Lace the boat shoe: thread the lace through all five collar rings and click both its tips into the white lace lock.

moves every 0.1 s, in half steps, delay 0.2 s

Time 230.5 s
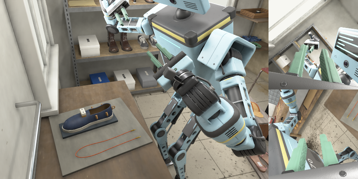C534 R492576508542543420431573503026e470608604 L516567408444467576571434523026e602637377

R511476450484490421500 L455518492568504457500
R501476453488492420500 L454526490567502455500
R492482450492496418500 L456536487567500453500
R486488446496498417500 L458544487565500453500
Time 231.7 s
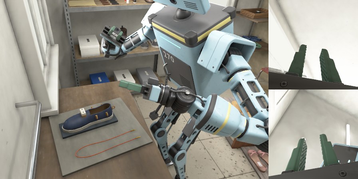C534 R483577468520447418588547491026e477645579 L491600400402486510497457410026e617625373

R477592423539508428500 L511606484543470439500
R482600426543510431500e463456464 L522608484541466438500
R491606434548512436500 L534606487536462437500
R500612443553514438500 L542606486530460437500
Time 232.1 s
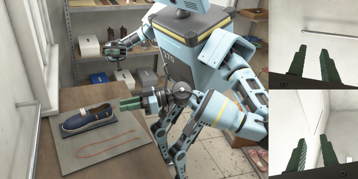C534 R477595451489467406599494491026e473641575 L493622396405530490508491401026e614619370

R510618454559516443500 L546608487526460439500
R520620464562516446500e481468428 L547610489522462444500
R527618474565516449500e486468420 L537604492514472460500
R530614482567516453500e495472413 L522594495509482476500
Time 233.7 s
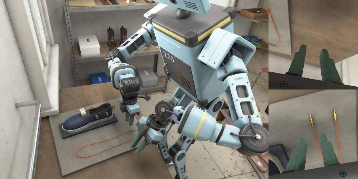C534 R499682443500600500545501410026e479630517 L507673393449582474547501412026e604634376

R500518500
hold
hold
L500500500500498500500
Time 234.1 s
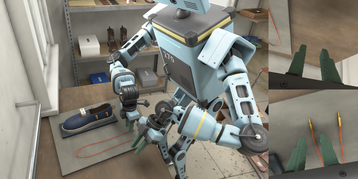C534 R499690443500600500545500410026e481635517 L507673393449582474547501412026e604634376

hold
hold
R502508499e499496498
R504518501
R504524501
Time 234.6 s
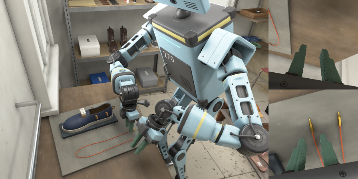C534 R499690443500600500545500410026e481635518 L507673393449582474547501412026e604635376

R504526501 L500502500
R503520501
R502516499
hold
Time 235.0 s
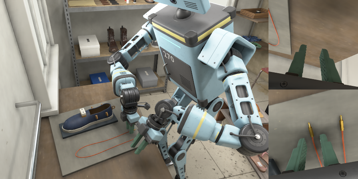C534 R499695443500600500545500410026e482636518 L507673393449582474547501412026e604635376

R500506500500500500473
hold
hold
hold
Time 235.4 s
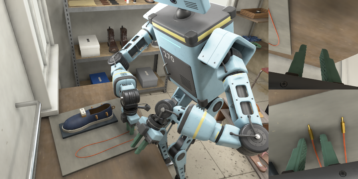C534 R500696443500600500545500410026e482636518 L507673393449582474547501412026e604635376

hold
hold
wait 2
R501496497496494499500
R501482497489484497500
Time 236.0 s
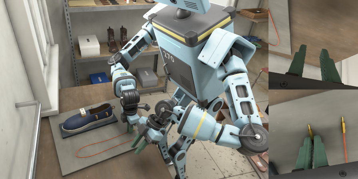C534 R500696443500600500545500410005e482636518 L507673393449582474547501412026e604635376

R501460502479470494500
R504446507470456493500
R505444515461446492500
R506446523457438491500e455494587
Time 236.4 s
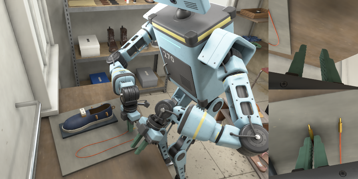C534 R500692443502600492555492417005e479636522 L507673393449582474547501412026e604635376

R505452528456436500500e461492591 L501504508501500496500
R501458529454440513500e471494590 L500506519504500492500
R496466527451448529500e478498587 L501514535508500487500
R493470523451456542500 L502522550510500480500e455522511
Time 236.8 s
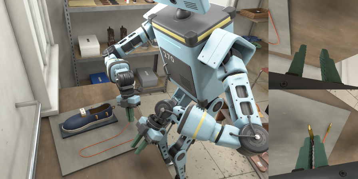C534 R501680447515592465584469455005e470635540 L507674394450583474547501412026e604635376

R490474520451462550500 L502522558511502477500
R487476517451468554500 L503522560513502475500
R487478517451474556500 L504524562513500475500
R487476517452478560500 L501522561513500475500
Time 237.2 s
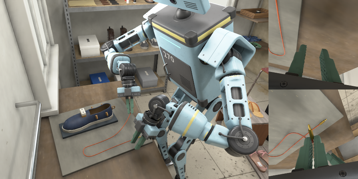C534 R499673452507578438599489497005e467634558 L507677404461590480547501412026e595639378

R483478518459484566500 L502524563513500475500
R478478524468490569500 L500524559511500477500
R473482528483502569500 L500524551510500480500
R470488529497516566500 L499526542511500482500
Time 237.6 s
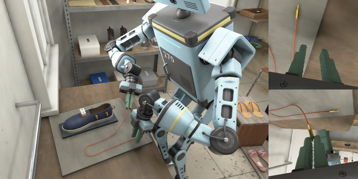C534 R496668457489552415592537511005e472640574 L507683417479597489547501412026e583646385

R467494528510528562500e520530483 L494528534510500484500
R463500529521538556500e517534456 L492530528508500485500
R464508525525546551500e524542437 L493526523506500487500
R466518520526548548500 L496520518504500492500
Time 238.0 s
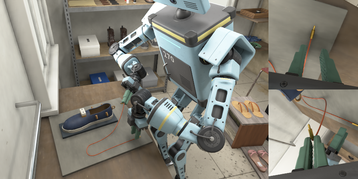C534 R490666463460537416563577504005e477646578 L507688427493600497548500412026e575650391

R473530509525544544500 L498510507501500497500
R481542500523536537500 L501504502
R488536496515526527500
R494526494509516516500
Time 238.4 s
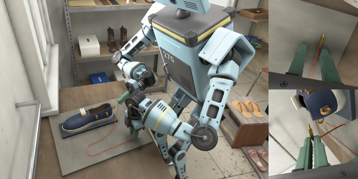C534 R484669467424530442533594506005e483655564 L506693431500600500548500412026e572652394

R497516497504508507500
R499506498
hold
R500500500500500500500
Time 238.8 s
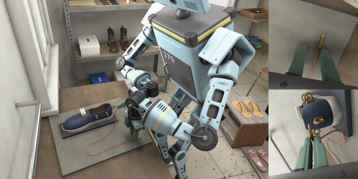C534 R482675467414522455520597510005e488659556 L506693431500600500548500412026e572652394

hold
R500504494 L503504495500502500500
R500510487 L505508490
R497514484 L507512489500504500500
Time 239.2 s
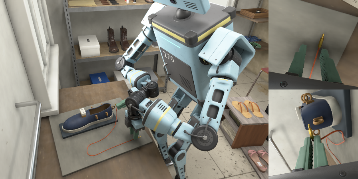C534 R482675467413522455520597510005e489659556 L506693431500600500548500412026e572652394

R495518485e500498487 L506512492
R495518491 L503512495
R494514496 L501512497
R496508499
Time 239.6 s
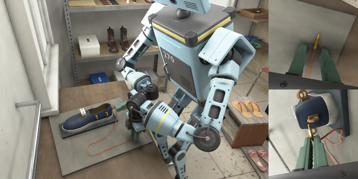C534 R481678464413522455520598510005e489660554 L507695429500600500546500411026e574652393

R496502501
R496500506
R494500513
R490500516
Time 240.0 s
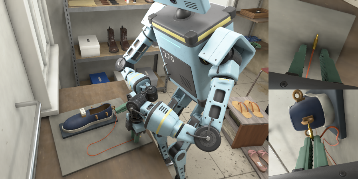C534 R480680463413522455520597510005e489660554 L507696428500600499546500411026e575652393

R491500518
R490500516
R494502513
hold
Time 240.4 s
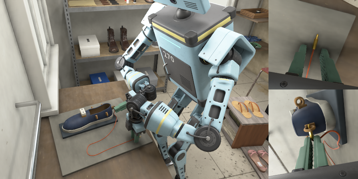C534 R479680467413522455520597510005e488659557 L507696428500600499546500411026e575652393

hold
L501506502502500499474
hold
L499506504
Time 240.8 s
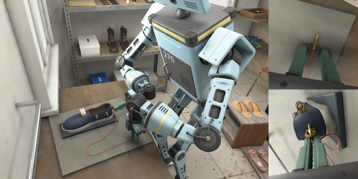C534 R478680468413522455520597510005e488659559 L507696428500600499546500411026e575652393

R498500501
hold
hold
hold
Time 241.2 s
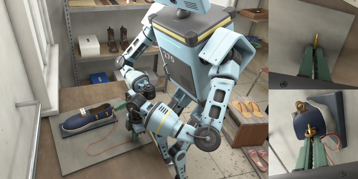C534 R478680468413522455520597510005e488659559 L507696428500600500546500411005e574652393

R500500500500500500520
hold
hold
hold
R497500503
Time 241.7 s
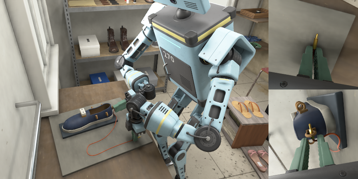C534 R478680468413522455520597510024e488659559 L507696428500600500546500411005e575652393

R490500509
R484500516
R484500522
R485502526e487490523
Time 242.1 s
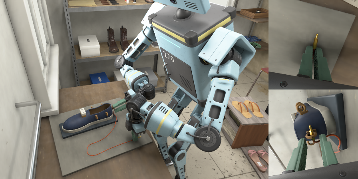C534 R477680469413522455520597510025e487658560 L507696428500600500546500411005e575652393

R490502522
R492502513
hold
hold
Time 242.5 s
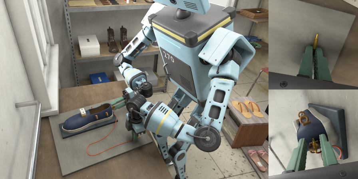C534 R474681474413522455520597510025e485656565 L507696428500600500546500411005e574652393

R500500500500500500475
hold
hold
hold
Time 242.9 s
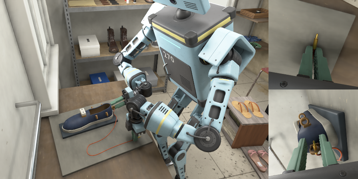C534 R474681475413522455520597510017e485656566 L507696428500600500546500411005e574652393

hold
hold
R497510511 L500498500497510503500
R494510521 L499490498490520508500
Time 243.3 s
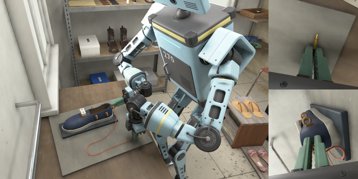C534 R474680475413521455519598509007e485656566 L507696428500600500546500411005e575652393

R500510538505500496500 L495476497479536513500
R511498539502492499500 L491464497470550518500
R504492532505470496500 L489462493467560521500
R493488523508448493500e449414595 L489464491466566524500e505464469
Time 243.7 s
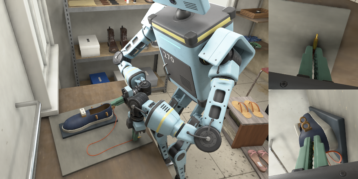C534 R473681479414523455520597511005e484655570 L507693428494600492531495405005e574650391

R485484518510438492500e447390602 L486470496466564524500e507466470
R484486514510436491500e462386597 L487476498470558523500e511472475
R485486513510436491500e470384582 L487478498471554520500e515476476
R486484515508434491500e474380561 L487476498471554520500e519474475
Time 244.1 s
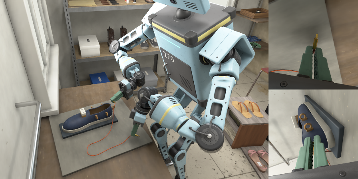C534 R472678484434529431518596522005e476640588 L504686426470592476487471405005e574643385

R485486518508438491500e483394545 L487478500473552520500e523474475
R487490517508452493500e495432531 L490484501478540518500
R491494511507468496500e505470522 L492488503487528513500
R494496508505476496500 L494490502490522508500
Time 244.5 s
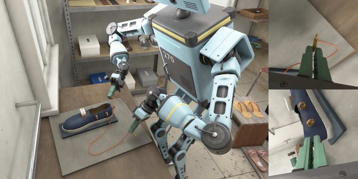C534 R469675488474537411511593535005e471616602 L501681426447581475458449425005e578638380

R494494506505476496500 L494490502490520508500
R494496506505476496500 L495494504490520508500
R492496509505478496500 L495492504490520509500
R487498513509474495500e516528510 L491488505489528512500
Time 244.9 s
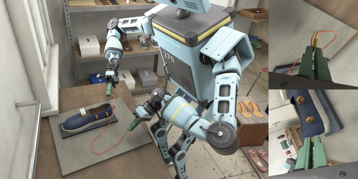C534 R468674490495541409506591541005e473613607 L500678427436574479449439440005e581635378

R473502515525462492500e491506484 L484480509483546518500
R462508513539458489500 L478474516477560525500
R454516502550480492500 L473470521478566528500
R456532494560506497500 L471474528483568527500
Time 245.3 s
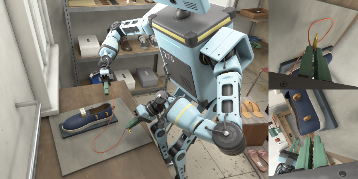C534 R464674493516550415501586551005e475617608 L498676428426566489443429460005e586631375

R456536487562524503500 L468472538488570527500
R455538485559532508500 L464474544492572528500
R455538485559536508500 L461478549501570527500
R455536485559538508500 L459482554506570525500
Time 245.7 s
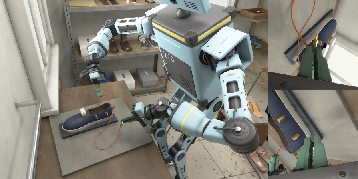C534 R454679492520579442504559581005e465609593 L491669434417550522448414500005e590623371

R456536487558536510500 L460490557508568525500
R456538489556534509500 L464500558509564522500
R464536493542526505500 L479520551510554518500
R474532498524516503500 L492538540509540514500
